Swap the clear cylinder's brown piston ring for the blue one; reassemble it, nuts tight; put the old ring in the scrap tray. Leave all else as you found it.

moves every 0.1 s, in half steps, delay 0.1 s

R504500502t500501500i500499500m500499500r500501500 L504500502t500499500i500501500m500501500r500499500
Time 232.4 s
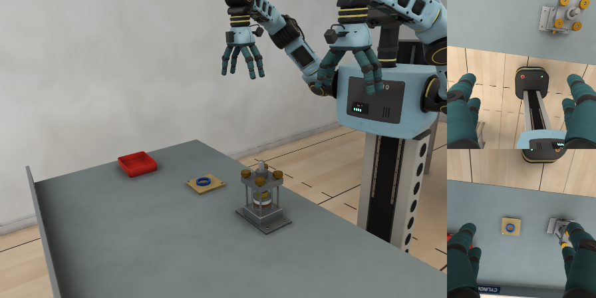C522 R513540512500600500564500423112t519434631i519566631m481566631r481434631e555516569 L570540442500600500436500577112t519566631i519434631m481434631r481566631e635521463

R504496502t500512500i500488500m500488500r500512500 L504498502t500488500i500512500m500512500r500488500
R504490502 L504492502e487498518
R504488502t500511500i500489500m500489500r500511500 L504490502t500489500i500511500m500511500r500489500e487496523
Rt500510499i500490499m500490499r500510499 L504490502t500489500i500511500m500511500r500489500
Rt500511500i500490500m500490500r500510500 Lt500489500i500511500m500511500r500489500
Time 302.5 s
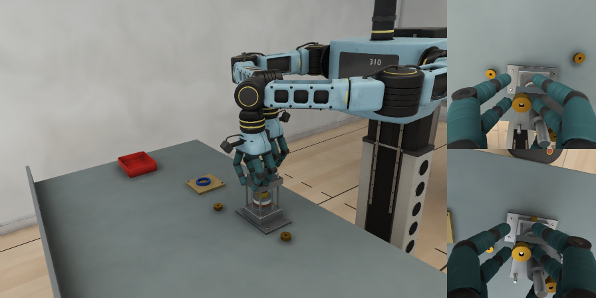C522 R526596462500600500562500421025t519479631i519520631m481521631r481479631e517542538 L514595436501600500449501586024t519520631i519480631m481480631r481521631e590541424

R489498513500400500500t500501500r500503499 L513498486499394502500t500498500i500502500m500501500r500495500
R484498515500370500500t500503499i500494498m500492497r500508497 L519498487499362502500t500498500i500502500m500504499r500497500
R481498511500360500500t500506497i500490496m500487495r500513495 L523498489501350503500t500496499i500505499m500509497r500492498
R481498507500358500500 L526500492502348501500t500493497i500510496m500514495r500488495
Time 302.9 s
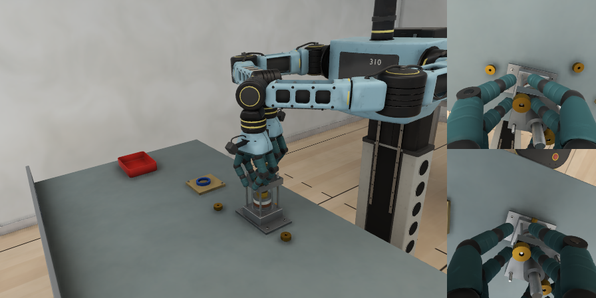C522 R525596463500600500584500446017t519483631i519516630m481519631r481481631e517542540 L515595435500600499422500562013t519515631i519485630m481482631r481519631e591541422

R479498501500358500500m500487495 L526500497502346501500t500502501i500498501m500502500r500497500
R479498499500356500500t500501500 L526500501500346500500m500502500r500497500
R481498493499356502500 L525498508500346500500r500496500
R484498492499372502500r500512496 L522500510500362500500t500507501i500491502m500498500r500501500
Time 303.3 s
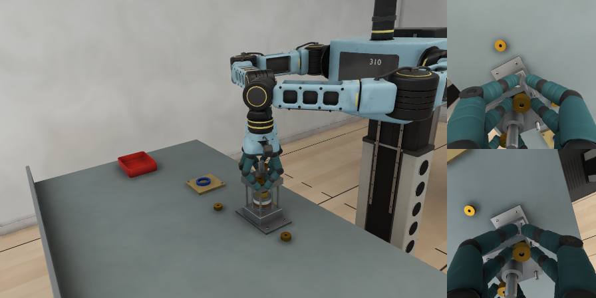C522 R521596464501600500597499524003t519488628i519507627m481518631r481482630e517542540 L519595434499600499402499481010t519514631i519488630m481482631r481519631e594542418

R495498497499446502500t500498501i500503501m500491497r500508497 L511500505500442500500t500506500i500493501
R506498505500534500500t500494502i500509503m500498499r500502499 L499500497501536498500i500495500m500498499r500502499
R516498508500600500500t500491502i500513504m500503500r500497500 L488500492501606498500m500498499
R521498508500630500500i500512504r500497501 L481498493501638498500m500499500
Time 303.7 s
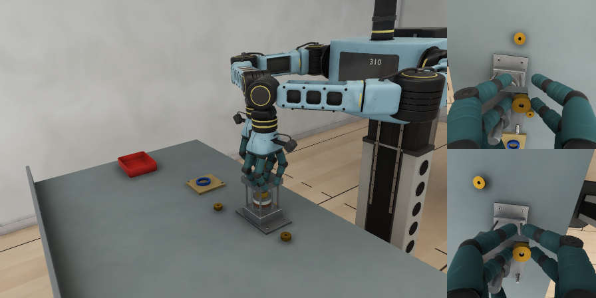C522 R520596463500600500580500560007t519486629i519509628m481518631r481482630e517542540 L521595435500600499419499441024t519521631i519480631m481480631r481520631e595542416

R524498505500638500500i500508502m500503500r500497501 L479498499500648500500
R526500501500642500500 L479498503500652500500
R524500496500642500500 L480498508499654502500
R523500493500644500500m500499500r500500499 L482498514499654502500
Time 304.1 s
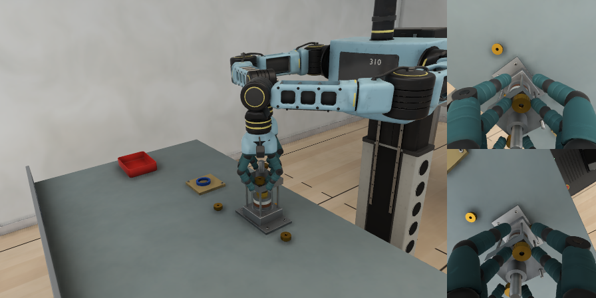C522 R523595464500600500599500489025t519479631i519520631m481521631r481479631e517542540 L517595434500600500402500517026t519521631i519479631m481479631r481521631e593542420

R521498488500644500500m500499500r500501500e505498485 L485498517499654502500
R517498488498628499500t500504500i500495500m500495500r500506500e504498487 L490498517500638500500t500495500i500505500m500505500r500496500
R509498495498552499500r500505500e503498490 L497498507500558500500
R499500506500466500500m500495500e499500502 L506500496500464500500t500495500m500505500
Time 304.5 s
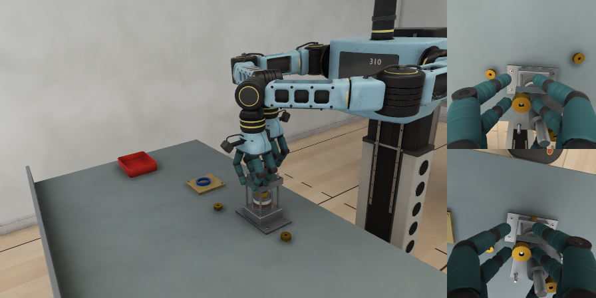C522 R526595462500600500562500421025t519480631i519521631m481520631r481480631e517542538 L514595436500600500449500586024t519521631i519480631m481479631r481520631e590541424

R489500513500402500500t500500499i500498499m500497499r500504499 L513500486499394502500t500499499i500502499m500504498
R485500513500372500500t500502499i500494497m500492497r500509497 L520500485499362502500t500497498i500506497m500508496r500493497
R481500511500360500500t500506498i500490496m500488495r500513495 L524498487499350502500t500499500i500501500m500503499r500496500
R481500507500358500500i500490496m500487495r500514495 L526498492500348500500t500500501i500499501
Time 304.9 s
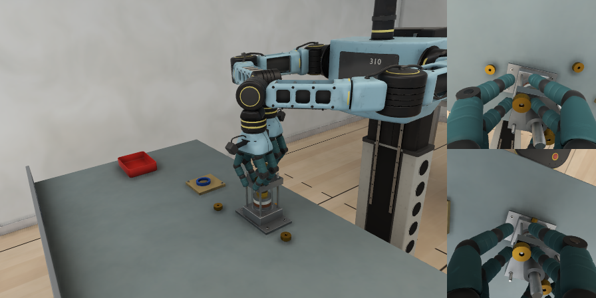C522 R525595463500600499584500446017t519483630i519516630m481519631r481481631e517542540 L515595435500600499422500562015t519516630i519485630m481482631r481519631e591541422

R479498503500356500500r500513495 L526498497500346500500m500503500r500495500
R481498498499356502500i500497499m500488496 L526498501500346500500m500504500
R481498493499356502500 L525500508500346500500r500494499
R485498490499372502500 L523500511502362501500t500505500i500495500m500500499r500499499
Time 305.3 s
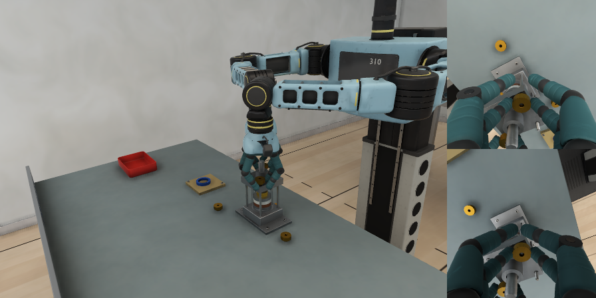C522 R521596464501600500597499524002t519488629i519507627m481518631r481482631e517542541 L519595434500600499402500481015t519516631i519484631m481481632r481519632e594541418

R495498497499444502500t500498500i500504501m500492497r500509497 L511500505500440500500m500499499r500500499
R506498505499528502500t500493502i500510503m500498499r500502499 L499500497500530500500
R515498510500592500500t500491502i500514504m500502500r500497500 L488500492501598498500m500499499r500500499
R520498510500622500500t500492502m500503500r500497500 L483498494500630500500i500499500
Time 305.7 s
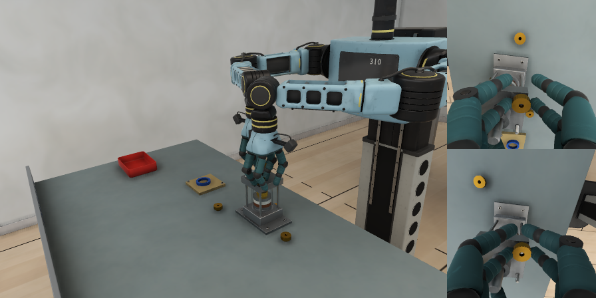C522 R520596463500600499579500561007t519487629i519509628m481519631r481482631e517542540 L521595435500600499420499440024t519520631i519480631m481480631r481519631e595542416

R523498507501632498500t500496501r500497500 L481498498500642500500m500499500r500501499
R523500502501634498500 L479498501500646500500r500501500
R523500498501636498500e503498490 L481498507498646499500
R523500493500636500500e503496488 L481498511498646499500
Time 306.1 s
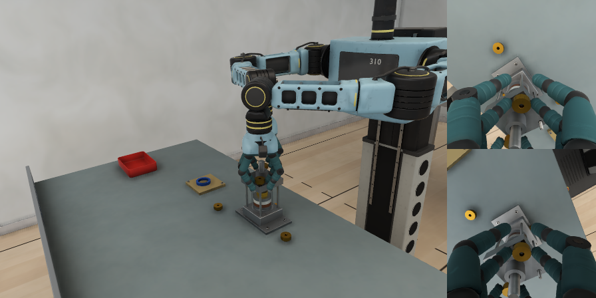C522 R523595464500600499600500495025t519479631i519520631m481521631r481479631e516542541 L517595434500600500401500512025t519521631i519479631m481479631r481520631e593541420

R520498490500636500500 L484498515499646502500
R517498488500628500500t500505500i500496500m500496500r500505500 L488498516500638500500t500495500i500505500m500505500r500495500
R511498490500590500500 L494498513500598500500
Ri500496500 Lt500498500i500502500m500502500r500498500
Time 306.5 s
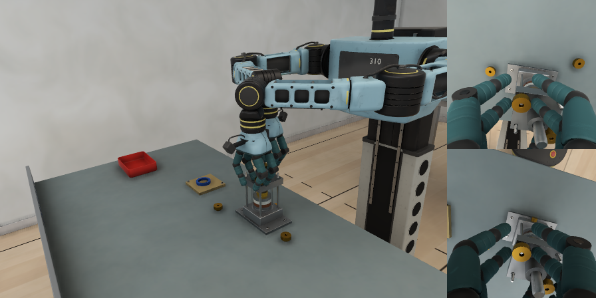C522 R526595463500600500569500427024t519480631i519520631m481521631r481479631e517542539 L514595436500600499441501581024t519520631i519480631m481479631r481520631e590541424

Rt500501500i500499500m500499500r500502500 Lt500498498i500504498m500504498r500495498
Rt500503499i500495498m500494498r500506498 Lt500496498i500508497m500509497r500490497
Rt500506497i500491496m500489496r500511495 Lt500493497i500511496m500512495r500487495
Rt500506497i500489496m500488496r500513495
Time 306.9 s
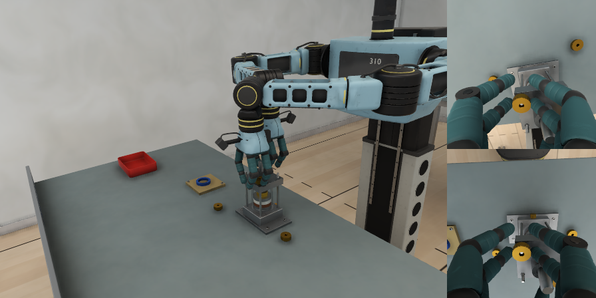C522 R526595462500600500552500414016t519484631i519516631m481519631r481481631e517542538 L514595437500600499461501592014t519516630i519485630m481482631r481519631e589541425

Ri500492497 Li500505498
R504498502 Lt500499500m500511496
R500498504500476500500 L506498496499474502500
R496498509500436500500 L511498492499432502500
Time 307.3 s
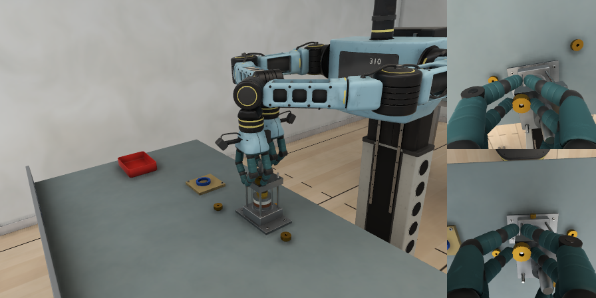C522 R526596462500600500552500415001t519490628i519506627m481518630r481482631e517542538 L514595437500600499461501592001t519510628i519493627m481482630r481518631e589541424

R492498512500400500500 L515498487501392503500
R488498512500378500500 L518498486502370501500
R484498510500370500500 L521498488502360501500
R483498507500368500500 L526498492500356500500
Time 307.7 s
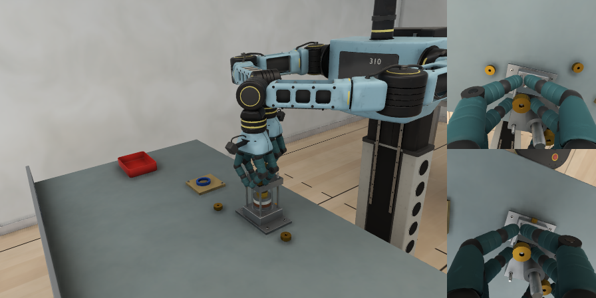C522 R525595463500600500584499446000t519490628i519506627m481518631r481482631e517542540 L515595435499600499422500563001t519510628i519494627m481482630r481518631e591541422

R480498504499366502500 L526498497500356500500
R480498499499366502500 L526498501500356500500
R482498496499366502500 L526498506500356500500
R484498492499366502500 L524498509502354501500
